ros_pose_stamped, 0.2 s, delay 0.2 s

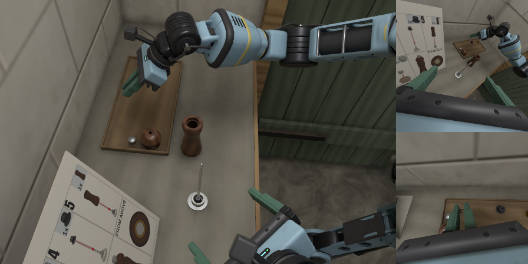R 660 -298 137, 63 16 -76, 25 -97 1, 11. L 413 81 280, 47 -68 -56, -68 -68 25, 110. Base. Camera 462 279 766, 2 -60 -80, -99 -9 5
right_pose: {position: {x: 0.6602, y: -0.2978, z: 0.1368}, orientation: {x: -0.930, y: -0.121, z: -0.345, w: 0.042}}
right_gripper: {position: 0.0107}
left_pose: {position: {x: 0.4131, y: 0.0812, z: 0.2803}, orientation: {x: 0.837, y: -0.284, z: 0.375, w: 0.279}}
left_gripper: {position: 0.1100}
base: {forward: 0.0000, left: 0.0000, turn_left: 0.000}

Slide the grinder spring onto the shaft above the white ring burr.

right_pose: {position: {x: 0.6004, y: -0.2390, z: 0.1860}, orientation: {x: -0.911, y: -0.227, z: -0.334, w: 0.084}}
right_gripper: {position: 0.0080}
